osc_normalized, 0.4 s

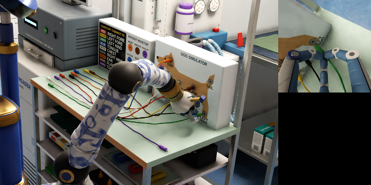R 627 52 51, 68 -1 -73, -73 0 -68, 3, tips 0 -10 132, 9 3 134, -9 3 134. Base. Camera -536 -1068 842, 57 72 -40, 80 -60 5

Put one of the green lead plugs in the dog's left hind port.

[0.039, -0.005, -0.003, 0.003, 0.016, 0.039, 1.00, 0.000, 0.000, 0.000, 0.000, 0.000, 0.000, 0.000, 0.000, 0.000, 0.000, 0.000, 0.000]
